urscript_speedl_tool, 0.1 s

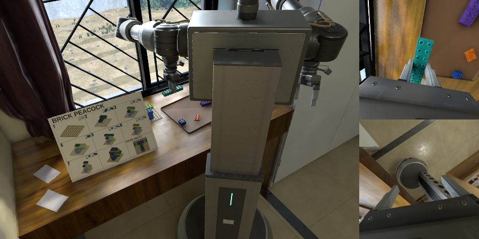R 538 708 990, -6 94 -35, 23 -33 -92, 110. L -82 815 1303, 0 100 0, 53 0 -85, 30. Base. Camera 924, -3 63 78, 100 5 0

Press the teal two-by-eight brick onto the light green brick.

speedl(in_tool([0.000, 0.000, 0.000, 0.00, 0.00, 0.00]), a=5) # right
rq_move(0) # right
speedl(in_tool([-0.222, -0.020, -0.010, 0.05, -0.02, 0.04]), a=5) # left
rq_move(255) # left
set_base([0.000, 0.000, 0.00])
